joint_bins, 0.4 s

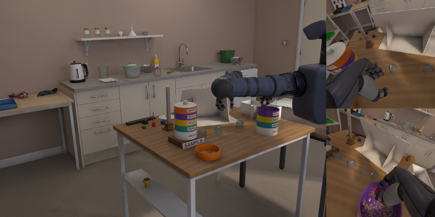R joints 56 17 -62 125 37 -90 72, 422 80 188, -7 33 -94, 95 32 4, 4, tips 16 33 124, 16 58 126, 7 45 62, -10 43 56, -22 42 51. L joints 65 98 -62 140 67 -72 96, 396 345 206, 9 -34 -94, -75 -64 16, 33, tips 15 -23 124, 21 -70 126, 4 -71 126, -12 -71 121, -28 -73 109. Torso joints 682. Base. Camera -1075 1116 654, 93 -24 -26, -26 -97 -4

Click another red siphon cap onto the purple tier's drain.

128 128 128 128 129 128 128 0 130 129 128 128 128 128 128 128 128 128 128 128 128 128 128 134 183 87 125 114 164 132 87 128 128 128 128 128 128 128 128 128 128 128 128 128 128 128 128 128 128 128
